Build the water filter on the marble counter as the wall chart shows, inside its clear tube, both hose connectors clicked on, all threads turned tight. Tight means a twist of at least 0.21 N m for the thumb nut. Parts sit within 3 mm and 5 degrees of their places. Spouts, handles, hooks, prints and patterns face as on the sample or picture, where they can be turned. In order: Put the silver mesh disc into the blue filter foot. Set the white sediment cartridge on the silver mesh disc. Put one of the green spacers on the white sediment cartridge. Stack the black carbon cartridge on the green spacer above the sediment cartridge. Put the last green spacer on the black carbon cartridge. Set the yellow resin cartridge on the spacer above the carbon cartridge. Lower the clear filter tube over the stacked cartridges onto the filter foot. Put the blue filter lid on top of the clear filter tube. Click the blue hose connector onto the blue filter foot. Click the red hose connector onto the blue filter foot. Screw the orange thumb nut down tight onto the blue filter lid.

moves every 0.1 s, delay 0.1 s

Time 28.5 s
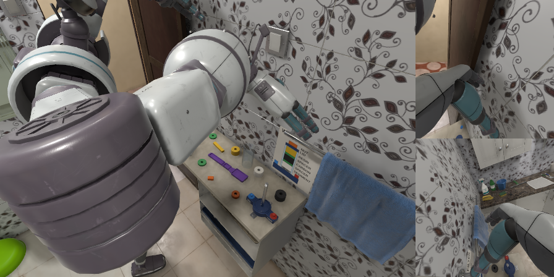C540 R558591383563568538534520408119t521486652i530630654m506630655e476535283 L486556509572565522535492407119t521514652i530370654m506370654e402498564

hold
B496498499
B487493496
B475486491
B463479487
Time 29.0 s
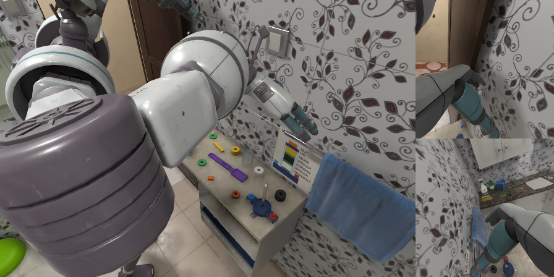C540 R553592375563569536533519407119t521486652i530630654m506630655e471535278 L484557503572566520534492406119t521514652i530370654m506370654e400498559

B454474485
B449472483
B447471482
B449472483
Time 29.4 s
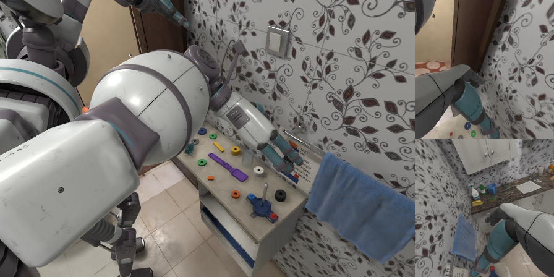C540 R534591348565568534529520406119t521486652i530630654m506630655e447535254 L471555478574565517529492405119t521514652i530370654m506370654e391498539

B455475485
B464480488
B475486492
B487493496
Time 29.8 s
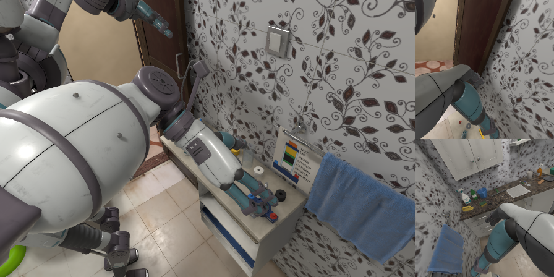C540 R519591328566568532525520405119t521486652i530630654m506630655e429536238 L460555460574565515526493404119t521514652i530370654m506370654e383498524

hold
hold
hold
hold
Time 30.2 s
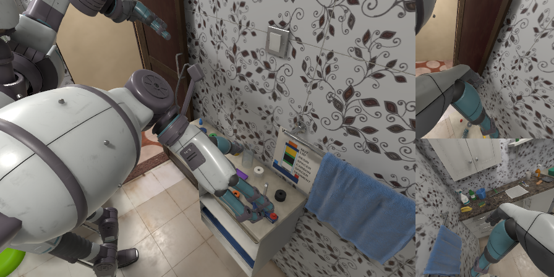C540 R520591329566568532525520405119t521486652i530630654m506630655e428536237 L462556462574566514526492404119t521514652i530370654m506370654e383498524

hold
hold
hold
hold
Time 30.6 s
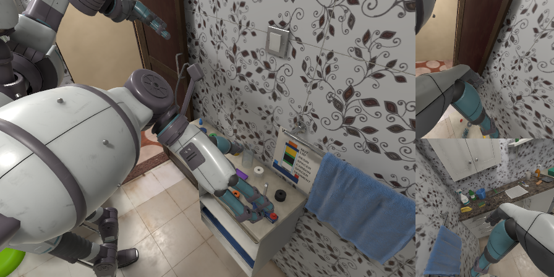C540 R519591327566568532525520405119t521486652i530630654m506630655e428535237 L460556460574565515526492404119t521514652i530370654m506370654e383498524

hold
hold
hold
R498501500502500501500
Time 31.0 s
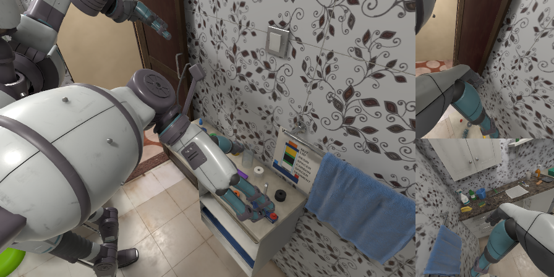C540 R519591328566568532525520405119t521486652i530630654m506630655e428535237 L461556461574566514526492404119t521514652i530370654m506370654e383498524

R498504502504500502500
R497507504507501502500e497502498
R496509506509502504500e497502497
R494510508512502505500e495504495
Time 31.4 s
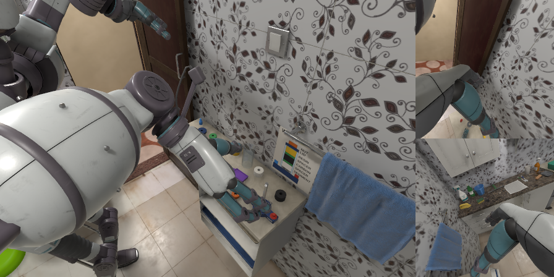C540 R517594331564567538522532408119t521486652i530630654m506630655e427536236 L461556461574565514526492404119t521514652i530370654m506370654e383498524

R492511509515503506500e494505495
R490513511518503508500e493507494
R489513514520504509500e493509493
R488511517523506510500e492509492
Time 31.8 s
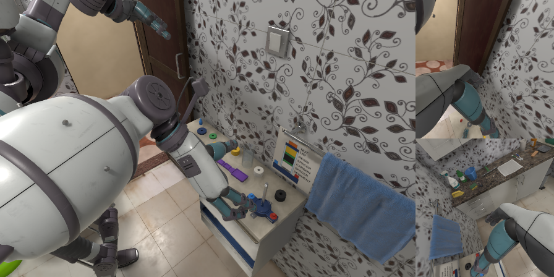C540 R514599336560561551513555418119t521486652i530630654m506630655e424539234 L461556461574565514526492404119t521514652i530370654m506370654e383498524

R486511520526507512500e491511492
R485507523528508513500e490512490
R484504524530510514500e490514490
R484499526533511516500e490516491
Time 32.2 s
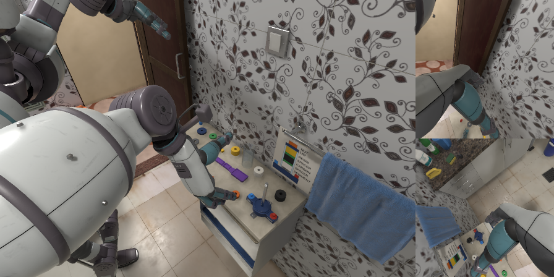C540 R507601347559546566492585448119t521486652i530630654m506630655e421544231 L461556461574565514526492404119t521514652i530370654m506370654e383498524

R485495527535513518500e490518491
R487489528536514520500e491519491
R489484527538515522500e491521492
R492477525539517523500e490520492
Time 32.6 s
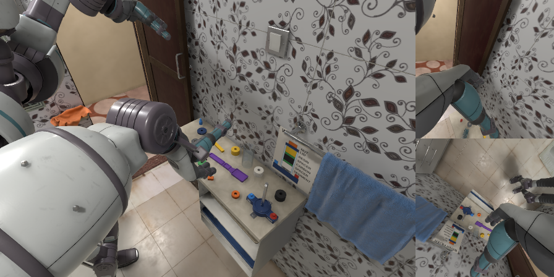C540 R502596359566525571461592504119t521486652i530630654m506630654e417550227 L461556461574565514526492404119t521514652i530370654m506370654e383498524

R495473523540517525500e492523493
R499468519540517527500e493528492
R505465513541518529500e493529493
R510465508541519531500e494528494
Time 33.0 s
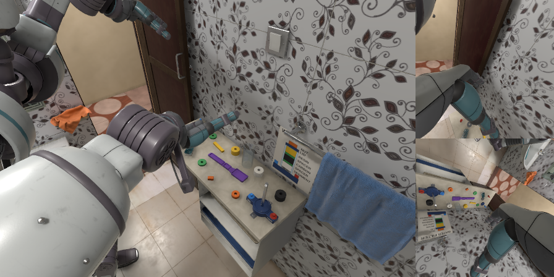C540 R503582367579512561442550565119t521486652i530630654m506630654e414559225 L461556461574565514526492404119t521514652i530370654m506370654e383498524

R515465502541518532500e496529496
R519467496542518532500e497533496
R523470490541518533500e497532497
R525477485541517534500e497532499
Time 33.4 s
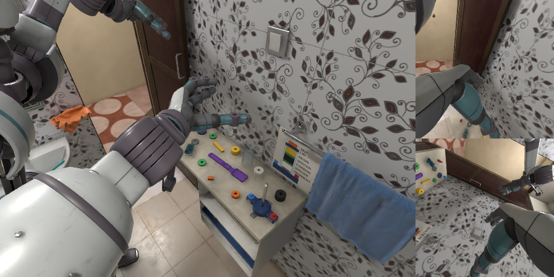C540 R511569365587519545460475588119t521486652i530630654m506630654e412568224 L461556461574565514526492404119t521514652i530370654m506370654e383498524

R528482481540516534500e499533501
R529488478539516534500e500532500
R530497476538516535500e502532502
R529506476536516534500e504528504
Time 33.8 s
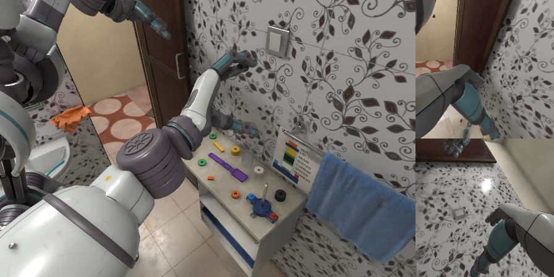C540 R523564355583538541508419559119t521486652i530630654m506630654e413579224 L461556461574565514526492404119t521514652i530370654m506370654e383498524

R527513478534515532500e504526503
R524518479532515531500e506524506
R520525481529514531500e505523505
R516527484527514530500e506518505
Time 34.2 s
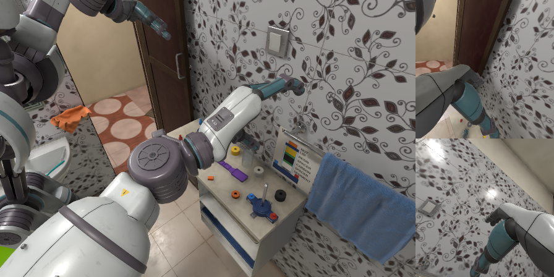C540 R533572346571552548555417509119t521486652i530630654m506630654e415588225 L461556461574565514526492404119t521514652i530370654m506370654e383498524

R512532487524513529500e507518506
R509531490522512527500e507517506
R505532492519512525500e507515506
R502531495516511523500e507513506
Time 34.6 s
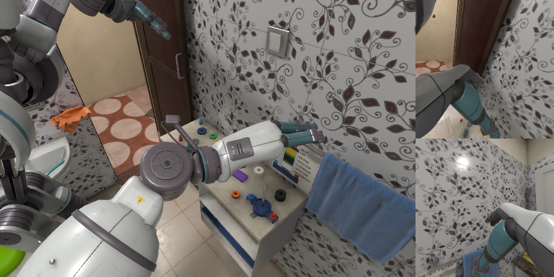C540 R536587342557559556581449471119t521486652i530630654m506630654e417596228 L461556461574565514526492404119t521514652i530370654m506370654e383498524

R499529497514510521500e507511506
R497527498512509519500e506510506
R496525500509507517500e506509505
R495520500507506515500e506507505
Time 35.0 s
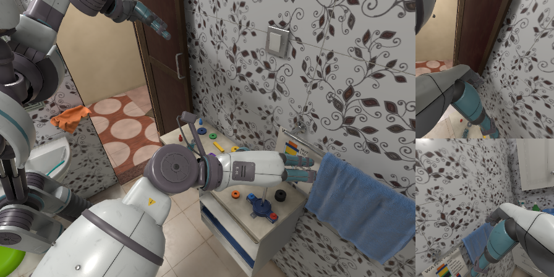C540 R534600341547563562586484452119t521486652i530630654m506630654e420600230 L461556461574565514526492404119t521514652i530370654m506370654e383498524

R495518501506505513500e505506504
R496512501505504510500e504504503
R497509500503503507500e503504503
R498507500501502504500e502502502
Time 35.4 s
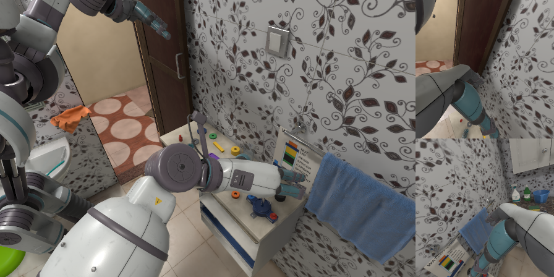C540 R533605342542564565584499446119t521486652i530630654m506630654e421602231 L461556461574566514526492404119t521514652i530370654m506370654e383498524

hold
R500501500500500501500
R500500500
hold
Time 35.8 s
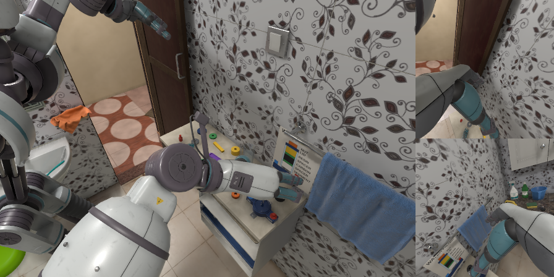C540 R532606342541564565584500446119t521486652i530630654m506630654e422602231 L461556461574565514526492404119t521514652i530370654m506370654e383498524

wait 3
L501501499499499499500
L503502499497499497500
L504502499496499496500
L504503499496498496500e505507504
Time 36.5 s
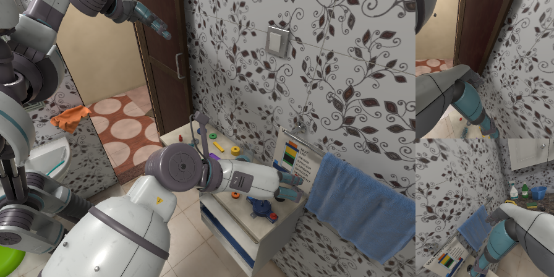C540 R532606342541564565584500446119t521486652i530630654m506630654e422602231 L462556460576564513526489404119t521514652i530370654m506370654e384499524

L505504498495498495500e507509504
L507505497494497494500e508509504
L507504497493497493500e507509504
L507505497492497493500e508512505
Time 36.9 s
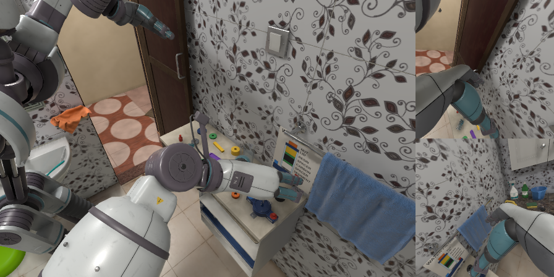C540 R532606342541564564584500446119t521486652i530630654m506630654e422602231 L465558459581558511529477407119t521514652i530370654m506370654e387503526

L508506497491496492500e508512506
L509507497490495491500e509513506
L509506497489494491500e509514507
L509508497487494490500e509517507
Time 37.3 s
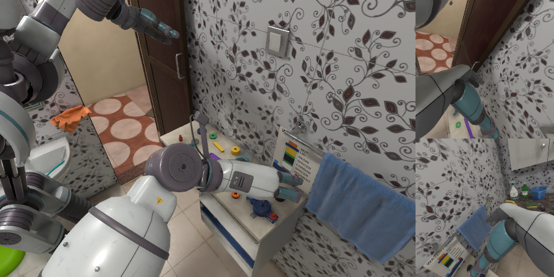C540 R532606342541564564584500446119t521486652i530630654m506630654e422602231 L468560457586550509531462413119t521514652i530370654m506370654e391508528

L510509497486493489500e510519508
L509510497486493489500e510520508
L509510497485492489500e510520507
L509511497483491489500e510523508
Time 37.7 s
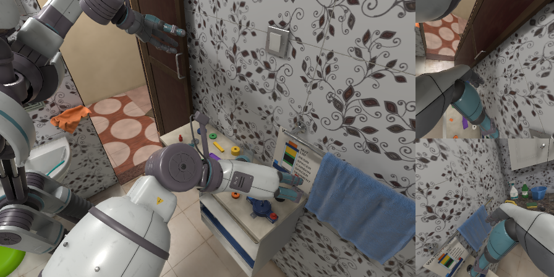C540 R532606342541564564584500446119t521486652i530630654m506630654e422602231 L472563456592538509532439427119t521514652i530370654m506370654e396517531

L510511498482490489500e510524507
L509513498481489489500e508523508
L509513498480489489500e507525508
L508515499480488489500e508529509
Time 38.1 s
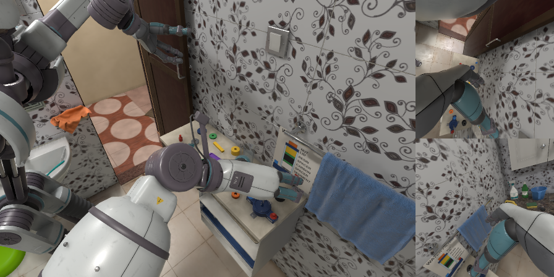C540 R532606342541564564584500446119t521486652i530630654m506630654e422602231 L477568455595526516530417453119t521514652i530370654m506370654e400527534

L508516500479487489500e507530509
L507517499478486490500e505529509
L507517499477485490500e505530508
L506519499476484491500e504533509
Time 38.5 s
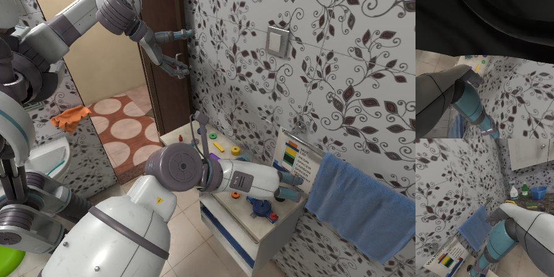C540 R532606342541564564584500446119t521486652i530630654m506630654e422602231 L480575455594519528523403489119t521514652i530370654m506370654e403540538

L506519500475483491500e502533508
L506521500475483491500e500532508
L505521500475482491500e499533508
L504523500474482492500e497534507
